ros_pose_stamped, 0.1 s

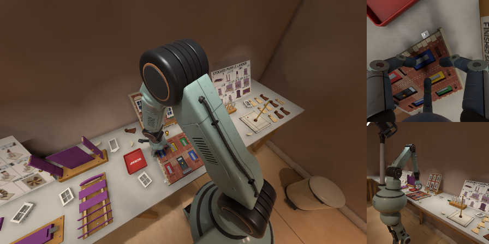R 409 127 58, 13 -3 -99, 52 -85 10, 51, tips 0 -33 135, 29 16 135, -29 16 135. Base. Camera 35 173 745, 55 -31 -78, -49 -87 0
pose: {position: {x: 0.4090, y: 0.1269, z: 0.0575}, orientation: {x: 0.960, y: 0.271, z: 0.058, w: 0.034}}
gripper: {position: 0.0509}
thumb: {thumb_x: 0.0000, thumb_y: -0.0333, thumb_z: 0.1346}
index: {index_x: 0.0293, index_y: 0.0163, index_z: 0.1349}
middle: {middle_x: -0.0294, middle_y: 0.0164, middle_z: 0.1349}
base: {forward: 0.0000, left: 0.0000, turn_left: 0.000}

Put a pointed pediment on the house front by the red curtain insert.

pose: {position: {x: 0.4088, y: 0.1267, z: 0.0602}, orientation: {x: 0.960, y: 0.272, z: 0.057, w: 0.034}}
gripper: {position: 0.0512}
thumb: {thumb_x: 0.0000, thumb_y: -0.0331, thumb_z: 0.1346}
index: {index_x: 0.0296, index_y: 0.0160, index_z: 0.1347}
middle: {middle_x: -0.0297, middle_y: 0.0166, middle_z: 0.1350}
